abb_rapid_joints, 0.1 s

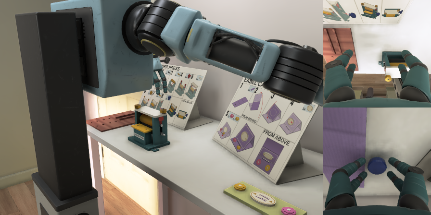R joints 51 64 -71 72 -102 61 97, 503 -466 36, 14 0 -99, 0 100 0, 48, tips 18 -32 131, 19 32 131, -19 32 131, -19 -32 131. L joints 113 72 -124 117 -90 76 -47, 413 309 186, 0 0 -100, 0 -100 0, 105, tips 19 61 131, 19 -60 131, -19 -61 131, -19 61 131. Torso joints 816. Base. Camera -345 -792 479, 56 78 -27, 80 -59 -3
T_ROB_R: MoveAbsJ [50.7,64.0,-71.0,71.5,-101.7,60.9,97.0], vmax, fine, tool0;
T_ROB_R: g_MoveTo 48.1;
T_ROB_R: Set_thumb [18.5,-32.2,131.1];
T_ROB_R: Set_index [18.6,32.2,130.8];
T_ROB_R: Set_middle [-18.6,31.8,131.1];
T_ROB_R: Set_ring [-18.6,-32.2,130.8];
T_ROB_L: MoveAbsJ [113.0,72.0,-124.4,117.2,-89.6,75.7,-47.0], vmax, fine, tool0;
T_ROB_L: g_MoveTo 104.8;
T_ROB_L: Set_thumb [18.9,60.6,131.1];
T_ROB_L: Set_index [18.6,-60.5,131.3];
T_ROB_L: Set_middle [-18.6,-60.7,131.4];
T_ROB_L: Set_ring [-18.6,60.5,131.4];
Set_torso [816.3];
Set_base [0.0,0.0,0.0];

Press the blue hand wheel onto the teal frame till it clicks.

T_ROB_R: MoveAbsJ [50.2,63.5,-71.2,70.9,-101.9,60.2,97.0], vmax, fine, tool0;
T_ROB_R: g_MoveTo 48.6;
T_ROB_R: Set_thumb [18.5,-32.4,131.1];
T_ROB_R: Set_index [18.6,32.5,130.9];
T_ROB_R: Set_middle [-18.6,32.1,131.1];
T_ROB_R: Set_ring [-18.6,-32.5,130.8];
T_ROB_L: g_MoveTo 105.1;
T_ROB_L: Set_thumb [19.0,60.7,131.3];
T_ROB_L: Set_index [18.6,-60.4,131.3];
T_ROB_L: Set_middle [-18.6,-60.3,131.5];
T_ROB_L: Set_ring [-18.6,60.4,131.8];
Set_base [-0.2,0.1,0.0];
